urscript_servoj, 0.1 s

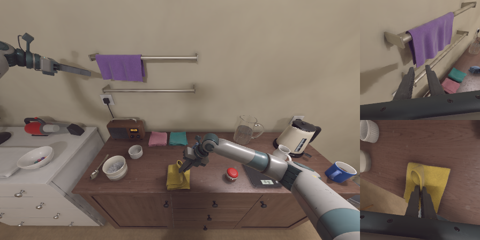R joints 55 32 -70 109 73 -71 68, 536 -9 173, 0 50 -87, 0 -87 -50, 6. L joints 98 55 -68 47 124 -71 -51, 817 502 635, 66 -62 -42, -68 -73 0, 30. Torso joints 750. Base. Head 0 35. Camera 144 2 800, 82 0 -58, 0 -100 0
servoj([0.9518, 0.5632, -1.2151, 1.9027, 1.2673, -1.2317, 1.1852]) # right
rq_move(243) # right
servoj([1.7112, 0.9560, -1.1942, 0.8196, 2.1574, -1.2336, -0.8965]) # left
rq_move(194) # left
set_torso([0.750])
set_base([0.000, 0.000, 0.0000])
set_head([0.0003, 0.6097])

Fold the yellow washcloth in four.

servoj([0.8989, 0.6162, -1.1928, 1.8900, 1.2983, -1.1592, 1.0967]) # right
rq_move(247) # right
set_base([0.000, 0.000, 0.0001])
set_head([-0.0015, 0.6096])
